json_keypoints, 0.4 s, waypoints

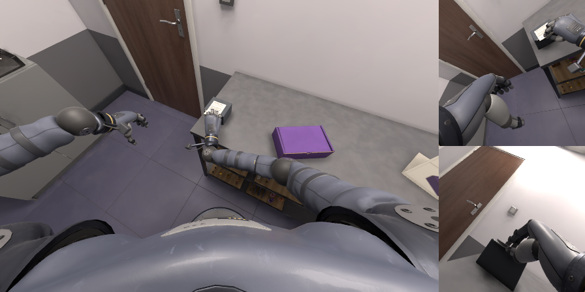R 628 13 883, 88 -9 -47, 47 -4 88, 0, tips 16 42 123, 22 54 126, 5 53 125, -13 50 121, -27 50 109. L 471 300 973, 0 0 -100, -97 26 0, 73, tips 15 -3 125, 21 -91 126, 4 -91 126, -13 -91 122, -27 -93 108. Base. Head -3 60. Camera 120 -4 1459, 49 -3 -87, -5 -100 0
{"right": {"points": [522.1, 24.8, 939.3, 622.9, 13.9, 874.3, 632.2, 13.1, 891.9], "thumb": [15.9, 42.0, 123.3], "index": [22.1, 53.6, 125.7], "middle": [4.6, 53.2, 124.8], "ring": [-12.8, 50.5, 120.7], "little": [-27.2, 50.5, 109.0]}, "left": {"points": [470.9, 299.5, 1092.7, 426.1, 311.9, 972.8, 515.5, 287.9, 972.7], "thumb": [14.5, -3.1, 124.6], "index": [21.4, -90.7, 125.6], "middle": [3.9, -90.7, 125.6], "ring": [-12.9, -91.3, 121.9], "little": [-27.4, -92.7, 108.0]}, "base": [0.0, 0.0, 0.000], "head": [-0.052, 1.053]}

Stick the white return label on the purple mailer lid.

{"right": {"points": [483.6, 45.4, 974.7, 584.1, 35.6, 909.1, 593.5, 34.7, 926.7], "thumb": [17.0, 57.9, 116.9], "index": [20.1, 39.9, 119.5], "middle": [4.8, 47.6, 122.0], "ring": [-12.4, 48.6, 119.9]}, "left": {"points": [468.6, 300.4, 1093.8, 424.0, 312.6, 973.7, 513.6, 288.6, 973.8], "thumb": [14.6, -3.1, 124.6], "middle": [3.9, -90.9, 125.6], "ring": [-12.9, -91.1, 121.9], "little": [-27.7, -92.3, 108.1]}, "base": [-0.2, 0.0, 0.001], "head": [-0.053, 1.052]}
